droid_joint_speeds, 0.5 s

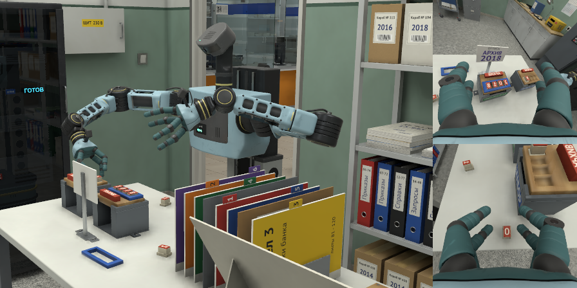R joints 95 65 -106 95 -40 59 -168, 488 -182 86, 1 75 -66, 100 -2 0, 44, tips 19 -30 131, 19 30 131, -19 30 131, -19 -30 131. L joints 59 90 -38 136 -101 40 -42, 495 211 297, 80 -46 -38, -34 -88 33, 112, tips 19 66 131, 19 -66 131, -19 -66 131, -19 66 131. Torso joints 600. Base. Camera 1365 1530 596, -63 -75 -21, -77 64 1

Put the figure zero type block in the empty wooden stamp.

[-0.15, -0.06, 0.00, -0.08, 0.03, -0.07, -0.16, 0.72, 0.000, 0.014, 0.000, 0.000, -0.014, 0.000, 0.000, -0.013, 0.000, 0.000, 0.012, 0.000, 0.00, 0.00, 0.00, 0.00, 0.00, 0.00, 0.00, 0.00, 0.000, 0.000, 0.000, 0.000, 0.000, 0.000, 0.000, 0.000, 0.000, 0.000, 0.000, 0.000, 0.000, 0.000, 0.000, 0.000]
